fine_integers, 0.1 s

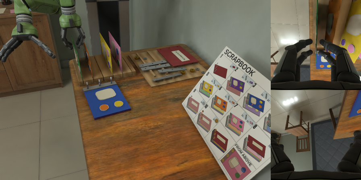R 599 -351 203, 64 0 -77, 8 100 6, 126, tips 18 -101 127, 18 101 129, -18 103 128, -18 -101 129. L 428 -181 183, 0 0 -100, -19 98 0, 18, tips 18 17 146, 18 -17 147, -18 -17 147, -18 17 147. Base. Camera 1463 -29 654, -80 11 -59, 13 99 0
59851,-35064,20270,1200,24413,426,12610,1847,-10133,12722,1842,10094,12949,-1842,10281,12832,-1842,-10103,12942,42777,-18053,18348,3068,-31243,67,1789,1828,1692,14632,1842,-1697,14652,-1842,-1674,14684,-1842,1683,14666,0,0,0

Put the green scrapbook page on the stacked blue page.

59863,-35065,20265,1200,24414,418,12610,1847,-10133,12725,1842,10255,12804,-1842,10276,12838,-1842,-10239,12797,42557,-17916,16785,3064,-31236,81,1874,1828,1713,14640,1842,-1770,14701,-1842,-1706,14694,-1842,1715,14676,-11,-13,-2
